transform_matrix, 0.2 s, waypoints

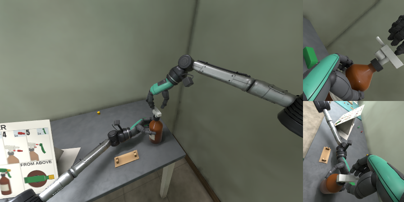R 499 4 1109, 2 1 -100, -6 100 1, 29, tips 15 25 124, 21 69 126, 4 68 125, -12 70 122, -27 71 109. L 497 14 967, -13 -99 0, -99 13 0, 67, tips 15 -4 124, 21 -86 125, 4 -86 125, -12 -86 122, -28 -83 109. Base. Camera 107 6 1415, 82 6 -58, 7 -100 0
right matrix: -0.998 -0.057 0.021 0.499 -0.057 0.998 0.007 0.004 -0.021 0.006 -1.000 1.109; gripper: 0.029; thumb: 0.015 0.025 0.124; index: 0.021 0.069 0.126; middle: 0.004 0.068 0.125; ring: -0.012 0.070 0.122; little: -0.027 0.071 0.109
left matrix: 0.002 -0.991 -0.133 0.497 0.000 0.133 -0.991 0.014 1.000 0.002 0.000 0.967; gripper: 0.067; thumb: 0.015 -0.004 0.124; index: 0.021 -0.086 0.125; middle: 0.004 -0.086 0.125; ring: -0.012 -0.086 0.122; little: -0.028 -0.083 0.109
base: 0.000 0.000 0.000

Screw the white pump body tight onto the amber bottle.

right matrix: -0.893 -0.450 0.016 0.499 -0.450 0.893 0.015 0.005 -0.021 0.006 -1.000 1.109; middle: 0.004 0.069 0.125
left matrix: 0.003 -0.991 -0.134 0.497 0.000 0.134 -0.991 0.014 1.000 0.003 0.001 0.967; gripper: 0.053; thumb: 0.014 -0.045 0.117; index: 0.021 -0.063 0.123; middle: 0.004 -0.074 0.123; ring: -0.012 -0.080 0.121; little: -0.027 -0.080 0.110
